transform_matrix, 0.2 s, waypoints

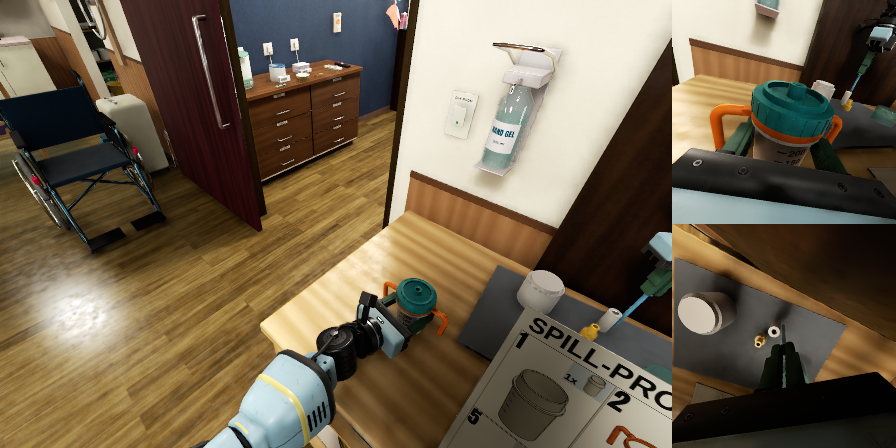R 446 -672 152, 2 1 -100, -23 -97 -2, 6. L 534 -239 62, 45 -89 -11, -89 -46 1, 65. Base. Camera 155 -12 621, 77 -11 -63, -14 -99 0
right matrix: 0.974 -0.227 0.016 0.446 -0.227 -0.974 0.015 -0.672 0.013 -0.018 -1.000 0.152; gripper: 0.006
left matrix: 0.057 -0.890 0.453 0.534 -0.090 -0.456 -0.885 -0.239 0.994 0.010 -0.106 0.062; gripper: 0.065
base: 0.000 0.000 0.000

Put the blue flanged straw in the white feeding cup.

right matrix: 0.974 -0.226 0.016 0.446 -0.226 -0.974 0.016 -0.670 0.012 -0.019 -1.000 0.197
left matrix: 0.057 -0.890 0.453 0.534 -0.090 -0.457 -0.885 -0.239 0.994 0.010 -0.106 0.062; gripper: 0.055
